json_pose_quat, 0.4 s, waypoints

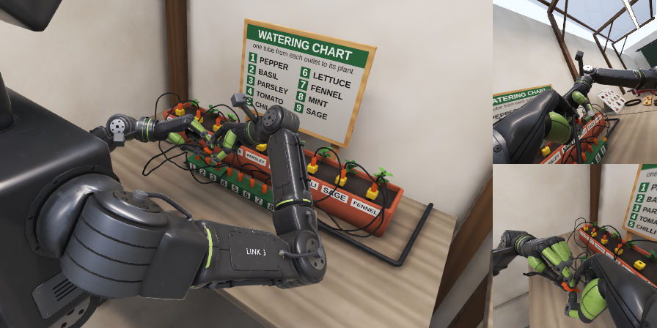R 455 -1 203, -49 44 -75, 68 73 -2, 8, tips 16 25 107, 20 51 107, 6 45 62, -10 43 56, -22 41 51. L 444 2 221, 30 -77 -57, -46 40 -79, 0, tips 15 -36 124, 16 -58 125, 7 -44 65, -10 -41 57, -21 -40 52. Base. Camera -101 -469 664, 70 45 -56, 58 -81 8
{"right": {"position": [0.455, -0.001, 0.203], "rotation": [0.331, -0.346, -0.869, -0.123], "gripper": 0.008, "thumb": [0.016, 0.025, 0.107], "index": [0.020, 0.051, 0.107], "middle": [0.006, 0.045, 0.062], "ring": [-0.010, 0.043, 0.056], "little": [-0.022, 0.041, 0.051]}, "left": {"position": [0.444, 0.002, 0.221], "rotation": [0.021, -0.285, 0.838, -0.466], "gripper": 0.000, "thumb": [0.015, -0.036, 0.124], "index": [0.016, -0.058, 0.125], "middle": [0.007, -0.044, 0.065], "ring": [-0.010, -0.041, 0.057], "little": [-0.021, -0.040, 0.052]}, "base": [0.000, 0.000, 0.000]}

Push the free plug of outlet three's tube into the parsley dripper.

{"right": {"position": [0.455, 0.000, 0.203], "gripper": 0.030, "thumb": [0.016, 0.016, 0.107], "index": [0.016, 0.075, 0.108], "middle": [0.006, 0.044, 0.071], "ring": [-0.010, 0.041, 0.063], "little": [-0.021, 0.039, 0.058]}, "left": {"thumb": [0.017, -0.055, 0.117], "index": [0.019, -0.040, 0.118], "middle": [0.007, -0.045, 0.063], "ring": [-0.010, -0.042, 0.056], "little": [-0.021, -0.041, 0.051]}}
